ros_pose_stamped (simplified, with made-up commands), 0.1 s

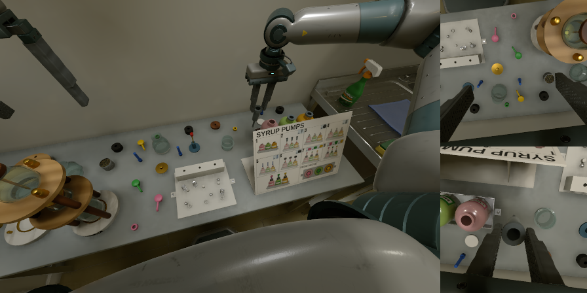R 543 -286 1075, 0 1 -100, 5 100 1, 36. L 455 259 1280, 0 0 -100, 0 100 0, 128. Base. Head -15 55. Camera 125 -19 1488, 55 -15 -82, -26 -97 0
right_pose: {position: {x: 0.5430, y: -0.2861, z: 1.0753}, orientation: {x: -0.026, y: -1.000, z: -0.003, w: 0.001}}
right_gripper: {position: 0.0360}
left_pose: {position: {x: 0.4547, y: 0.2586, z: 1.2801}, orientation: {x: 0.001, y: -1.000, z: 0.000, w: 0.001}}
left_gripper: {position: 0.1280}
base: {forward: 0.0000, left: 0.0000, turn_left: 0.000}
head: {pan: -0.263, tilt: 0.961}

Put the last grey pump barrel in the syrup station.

right_pose: {position: {x: 0.5580, y: -0.3501, z: 1.0844}, orientation: {x: -0.027, y: -1.000, z: 0.000, w: -0.001}}
right_gripper: {position: 0.0300}
left_pose: {position: {x: 0.4548, y: 0.2584, z: 1.2803}, orientation: {x: 0.001, y: -1.000, z: 0.000, w: 0.001}}
head: {pan: -0.264, tilt: 0.961}
